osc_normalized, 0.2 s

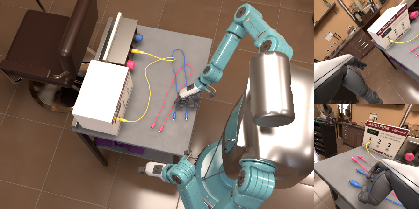R 333 -126 32, -8 46 -88, 98 18 0, 13, tips 17 27 106, 17 66 108, 7 43 74. L 377 242 229, -2 0 -100, -100 0 2, 96, tips 15 12 123, 21 -106 124, 4 -106 125. Base. Camera 256 496 1655, 12 -35 -93, -97 -24 -4

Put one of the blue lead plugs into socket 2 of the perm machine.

[-0.007, 0.087, -0.076, 0.000, 0.000, 0.000, 0.74, 0.000, 0.000, 0.000, 0.000, 0.000, 0.000, 0.000, 0.000, 0.000, 0.000, 0.000, 0.000, 0.000, 0.000, 0.000, -1.00, 0.000, 0.000, 0.000, 0.000, 0.000, 0.000, 0.000, 0.000, 0.000, 0.000, 0.000, 0.000]
